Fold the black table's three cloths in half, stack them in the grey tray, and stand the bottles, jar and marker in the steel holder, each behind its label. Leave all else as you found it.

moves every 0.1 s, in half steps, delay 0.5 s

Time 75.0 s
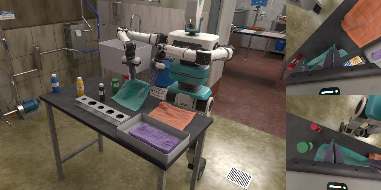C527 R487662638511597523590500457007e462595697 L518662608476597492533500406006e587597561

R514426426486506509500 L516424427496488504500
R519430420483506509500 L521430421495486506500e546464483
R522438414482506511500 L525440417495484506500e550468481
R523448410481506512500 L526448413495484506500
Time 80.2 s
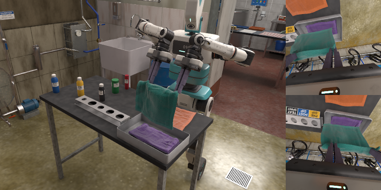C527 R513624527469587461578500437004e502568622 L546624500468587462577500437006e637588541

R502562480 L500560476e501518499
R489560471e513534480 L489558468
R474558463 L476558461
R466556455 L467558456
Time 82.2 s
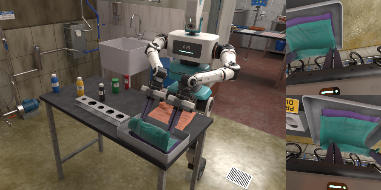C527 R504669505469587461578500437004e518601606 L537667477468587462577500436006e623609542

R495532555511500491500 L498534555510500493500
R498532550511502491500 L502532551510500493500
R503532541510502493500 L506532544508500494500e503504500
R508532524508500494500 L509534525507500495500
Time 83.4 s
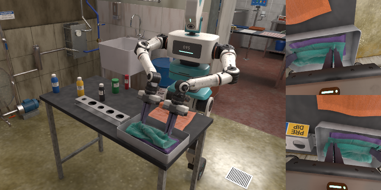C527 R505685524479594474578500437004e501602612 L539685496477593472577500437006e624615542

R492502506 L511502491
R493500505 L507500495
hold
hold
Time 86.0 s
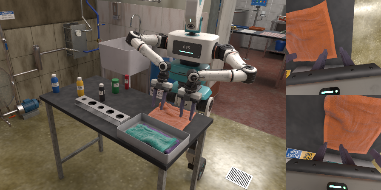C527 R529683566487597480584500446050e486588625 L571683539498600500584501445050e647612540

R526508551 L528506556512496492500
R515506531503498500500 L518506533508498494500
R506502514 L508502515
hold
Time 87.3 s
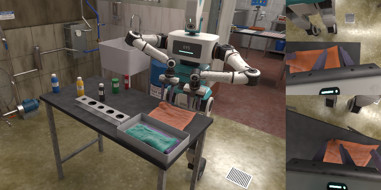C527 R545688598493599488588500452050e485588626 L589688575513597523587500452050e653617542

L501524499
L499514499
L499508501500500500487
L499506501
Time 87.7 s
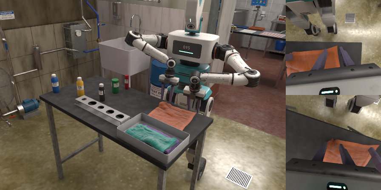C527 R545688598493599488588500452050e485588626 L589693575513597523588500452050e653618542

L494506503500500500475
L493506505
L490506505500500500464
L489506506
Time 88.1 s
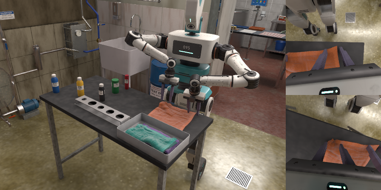C527 R545688598493599488588500452050e485588626 L589697575513597523588500452050e653621543

L488506508501500501460
L493506505500500500461
R501500499 L500504500
hold
hold
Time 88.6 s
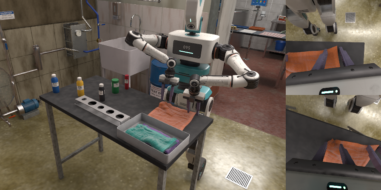C527 R545688598493599488588500452050e485588626 L589697575513597523588499452048e653621543

hold
L508500497
L512496492
R503500500 L521490486
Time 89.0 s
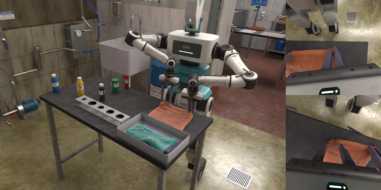C527 R545688599493599488588500452050e485588626 L586697576511597523588501452009e651622542

R506500497 L526484481
R510498495 L533486476
R514496494 L539490473
R517496491 L541494470
R517498491 L539496473
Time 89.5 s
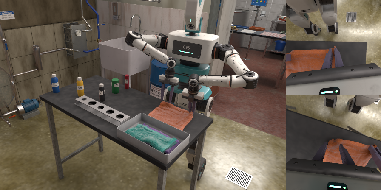C527 R545688598493599488588500452050e485589626 L588696575512597523588500452009e652621543

R512498492 L527498479
R507498495 L518498487
L508498494
hold
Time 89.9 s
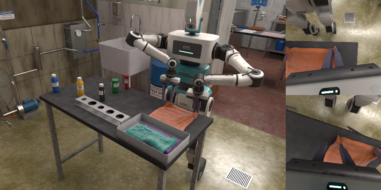C527 R547688597493599488588500452050e487589624 L595694570512597523588500452009e660619544

L500500500
hold
R503500500501500499500
R513500504507504495500
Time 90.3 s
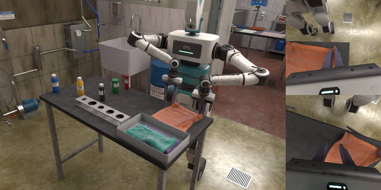C527 R550687596493599488588500452050e489589622 L601693566512597523588500452009e667617546

R526502507511510491500
R540504510517516488500
R550504514522520485500e515518484
R552504515522522485500
R546508512519520485500
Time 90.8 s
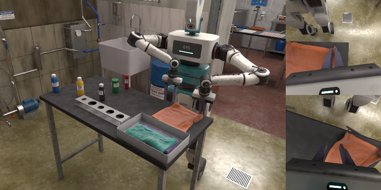C527 R550687596493599488588500452050e489589622 L601693565512597523588500452009e668617546

R529522507512512490500
R513532504
R503534503501500499500
R500530500
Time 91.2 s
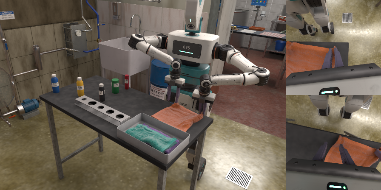C527 R558688598501600501582500442050e491592620 L601693565512597523588500452009e668617546

R499522499
R500512500500500500488
R501506499
R504504496500500500476
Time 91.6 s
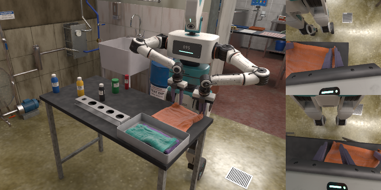C527 R565691600509599510576500434050e493598617 L601693565512597523588500452009e667617546

R507502495
R504504496501500501473
R503502497
R501502499500500503494
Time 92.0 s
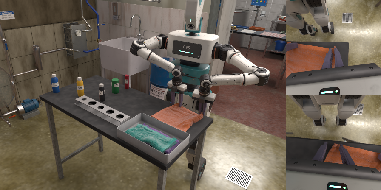C527 R565697600509599511576500434050e494601617 L601693565512597523588500452009e667617546

R504502496499500501494
R504502496
hold
hold
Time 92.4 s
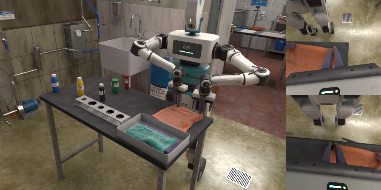C527 R567697599510599511576500434013e495602616 L602693565512597523588500452009e668617546

R503498497 L500496497
R503492497 L500490497
R498482496 L498480496
R493470493499500501500 L494472495497500500500
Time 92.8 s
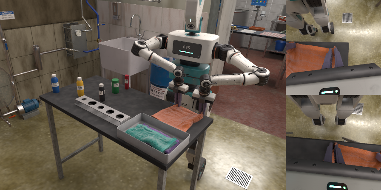C527 R567697598509599510576500434008e496602615 L601693565512597523588500452009e667617546

R488458486497500503500 L490460488494500503500e498476496
R485446481496500504500 L485450484493502505500
R481434477493500505500 L482438478492502506500
R475424471492500506500 L478428471490504507500
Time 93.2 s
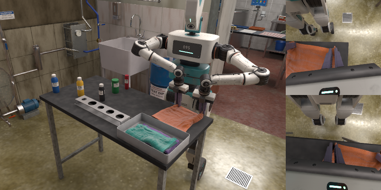C527 R567697598509599510575500434008e496601615 L601692565512597523588500452009e668616546

R469416463489500509500e495440517 L472422466488504508500
R467414459489500509500e499440518 L469418463488504508500
R464412459490498510500 L467416459486504509500
R463410458489498512500 L467416459485504511500
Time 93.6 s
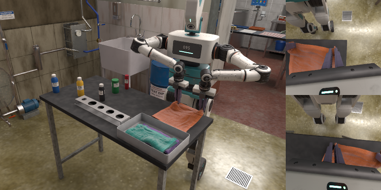C527 R565689596507599509575500434008e495596617 L600685563510597520588500452009e667612545

R464410456488500510500 L467416459485504511500
R466412457489500509500 L467416459485504511500
R463412458489500509500 L466416457483504509500e480458498
R463410458488500510500 L466416457483504509500
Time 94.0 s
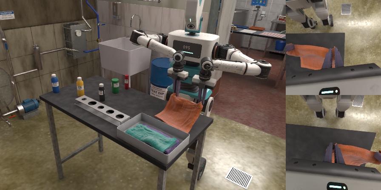C527 R559669587501600500576499435008e493584621 L593666555505599510586501449009e665605544

R464412456488498510500 L466418457485504511500
R463418455489498512500 L466422457485504511500
R458428451489500512500 L461430453485504511500
R457438447488500510500e513474509 L457442449485504511500
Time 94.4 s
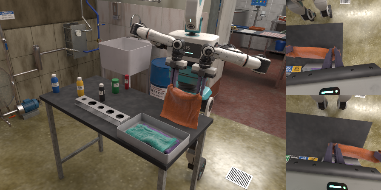C527 R552651579494600493576500435008e493574625 L587649547498600501585502447009e661598543

R451452441488500510500 L454456444485504511500
R448466436488500510500 L451468438483504509500
R444482431488498510500 L445484433485504511500
R439496427488498510500 L441496429485504511500e472498498
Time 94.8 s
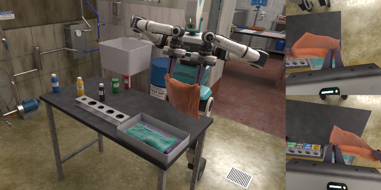C527 R542629568486598483577500436008e495566629 L578629537489599488582502443009e656590543

R439506425489500509500 L439506427485504511500e472502498
R439512425489500509500 L441512429485502511500e467508497
R445514433488498508500 L446516434486502509500e470512497
R452514442489498506500 L454514444488504508500
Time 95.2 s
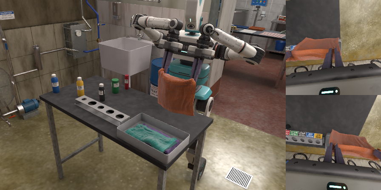C527 R533619557480595476577500436008e498562629 L570619526483596479581502441009e648586543

R461510453492500506500 L461512456490502507500
R472508463495500506500 L470508464492502506500
R483504474494500503500 L482506475
R489502485496500502500 L488504486497500503500
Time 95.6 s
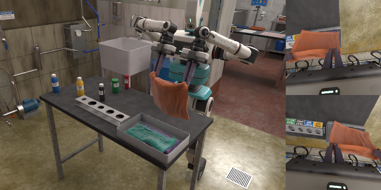C527 R518619539473591468577501436008e499566625 L555619509474591468579501439009e641586542

R493500493
L499500499
hold
hold
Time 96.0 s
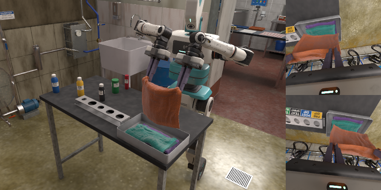C527 R510621529469588463577500437008e500570622 L547621499470588463578500437009e635588542

hold
hold
hold
hold
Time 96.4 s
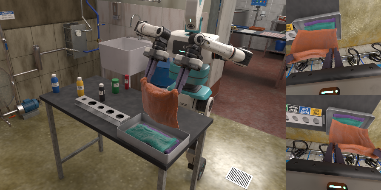C527 R508621526468587461578500437008e500571621 L545622496468587461578500437008e634589542

hold
hold
hold
hold
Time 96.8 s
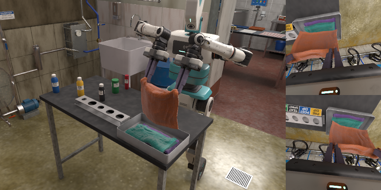C527 R508621526468587461578500437008e500571622 L545622496468587461578500437008e634589542

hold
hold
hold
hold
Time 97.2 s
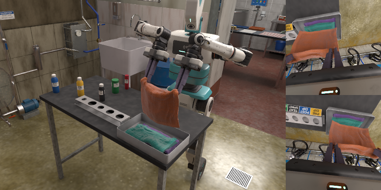C527 R508621526468587461578500437008e500571622 L545622496468587461578500437008e634589542

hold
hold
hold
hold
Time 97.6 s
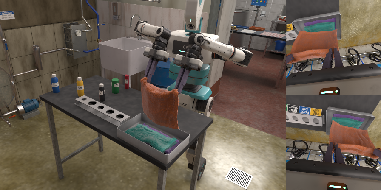C527 R508621526468587461578500437008e500571622 L545622496468587461578500437008e634589542

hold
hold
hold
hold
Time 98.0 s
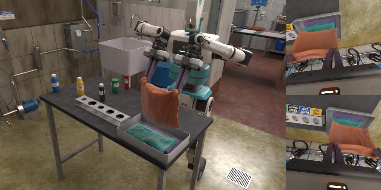C527 R508621526468587461578500437008e500571622 L545622496468587461578500437008e634589542

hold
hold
R501508501 L501508501
R503518503 L504520504
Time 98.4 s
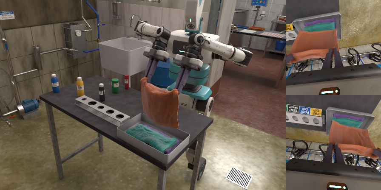C527 R508621526468587461578500437008e500571622 L545622496468587461578500437008e634589542

R506534505 L507538507
R506548508 L509552511
R507558510 L510564512
R509562508 L510570512e525526496
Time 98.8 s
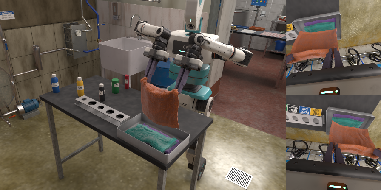C527 R508621526468587461578500437008e500571622 L545622496468587461578500437008e634589542

R501566501 L504572504
R493566490 L495568493
R479564475 L481566477
R470562462 L469562463
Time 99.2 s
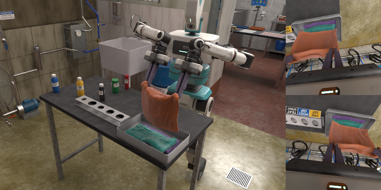C527 R509629528468587461578500437008e498573622 L546629498468587461578500437008e638593541

R464562453 L461560453
R463562452 L461558451
R463554455 L464554453
R467546462 L467546459
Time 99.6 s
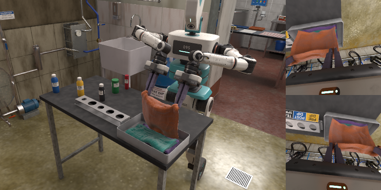C527 R509641528468587461578500437008e496579620 L547643499468587461578500437008e641599540

R478534471 L475532471
R487520482 L485518484
R494508492 L494506492
hold
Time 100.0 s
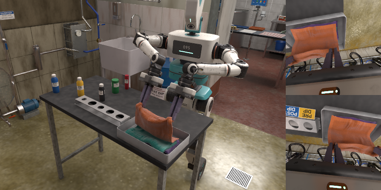C527 R501657518469587462577500437008e499589615 L539658489469587462578500437008e631606540

hold
L500500500
hold
hold
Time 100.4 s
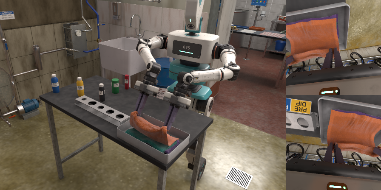C527 R496665512469587462577500437008e504597611 L534666483469587462578500437008e622610542

R506506508501500499500 L505506507503500497500
R516516518506500497500 L512516517505500494500
R525530532510500493500 L522528529511500491500e511502500
R537540542514500488500 L533538536517500488500e510498498
R539546547516500485500 L535542538521500484500e499504501
R536548544521500484500 L531542537523500481500
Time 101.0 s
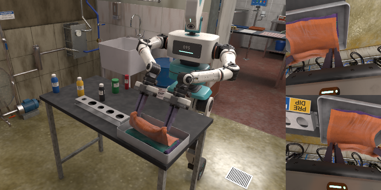C527 R496665511468587461578500437008e504597611 L534667482468587461578500437008e622610542

R531544537521500484500 L527542533525500479500
R528542531521500484500 L524540527525500479500
R519538523518500487500 L516534521521500484500
R513532515514500488500 L511530515515500487500
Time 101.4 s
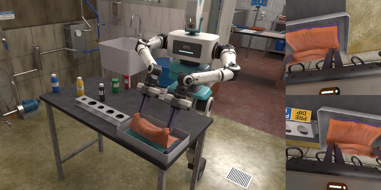C527 R501671518473591467577500437008e502598612 L538672488474591468578500437008e624610542

R509522511510500493500 L507522510510500490500
R505514507504500496530 L504514504507500495530
R497506506501500499500 L507506498
R490502507 L510500493
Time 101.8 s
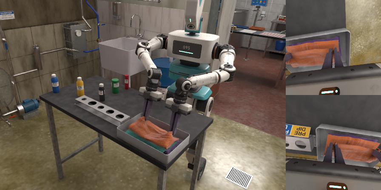C527 R508681526485597481578500437008e503603611 L545682495488598486578500437008e617612544

R493500505 L507498493
hold
hold
hold
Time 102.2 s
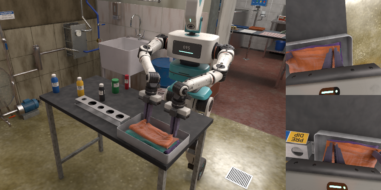C527 R511686529491599489578500437008e506607610 L546687497495600495577500437008e609614547

hold
hold
R499492501 L501492499
R496480504 L504480498
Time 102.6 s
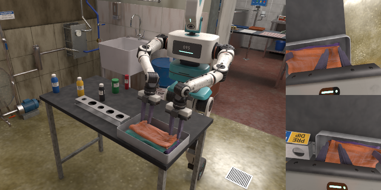C527 R509687530491599489578500437038e505607611 L548687496495600495577500437038e609614547

R492462506 L508460500
R486448512500502500533 L514444502499498499526
R473446524500504500500 L527436514499494499500
R455452537499504501500 L545438528499490501500e582468473
R437466551499506501500 L565446538499488501500e607474476
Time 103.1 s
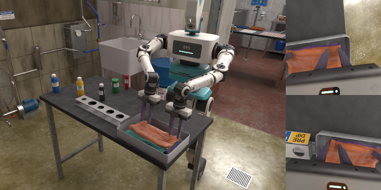C527 R509686530491599489578500437038e504607611 L548686496495600495577500437038e610614547

R423480562499510501500e427470561 L578454548499484501500
R416488570499510504500 L584460553500482500500
R416488570499510504500 L586460555501482501500
R416490570499510501500 L586460555500482503500
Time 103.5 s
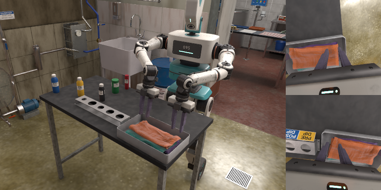C527 R507677532491599489577500436038e498601614 L550677497496600494578499438038e617609544

R415490568499510501500 L586460555499482501500
R415488568499512504500 L586460555500482500500
R416490570499512504500 L584460553500482500500e580480525
R416490570499510504500 L577464549500484500500
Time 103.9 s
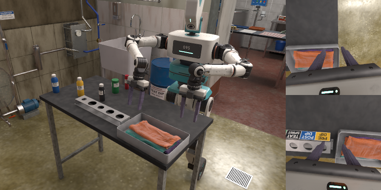C527 R490670546487598488573501431071e482594627 L568664507495599491585499448064e641605540

R415488571499510504500 L568470544500486500500
R414488570499510504500e476496573 L548478531501490499500
R415490568499510504500e482496570 L529486519501494499500
R415492568499510501500e486500566 L513494509
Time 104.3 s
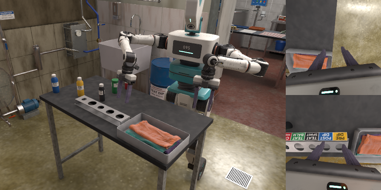C527 R471668562484598487567501425071e470592644 L586655519495599488592500460064e662603543

R415490568497510503500e490502564
R415488568499512504500 L500500500
R416488570499512504500
R416488570499510504500
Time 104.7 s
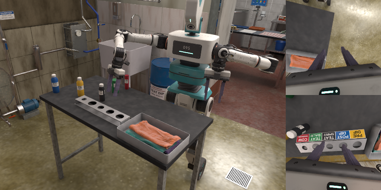C527 R452665577480597486561501420071e464592661 L601648528495599486595500470064e676600549

R415490571499510504500
R414488570499510504500
R415488568499510504500
R416488570497510506500
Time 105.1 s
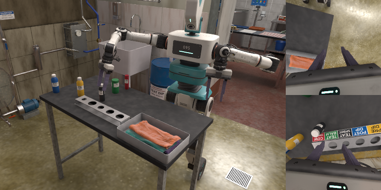C527 R433663593477596486554501416071e461592676 L603647529496599486596500471064e677600549

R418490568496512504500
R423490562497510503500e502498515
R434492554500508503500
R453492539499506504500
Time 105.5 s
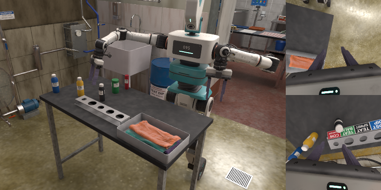C527 R414661609474596487547501412071e461595687 L603647529496599486596500471064e677600549

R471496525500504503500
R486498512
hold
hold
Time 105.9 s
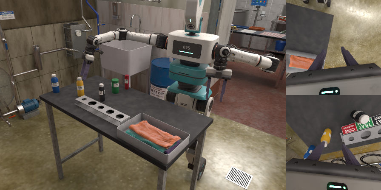C527 R397658624470595487540500408071e461596693 L603647529496599486596500471064e677600549

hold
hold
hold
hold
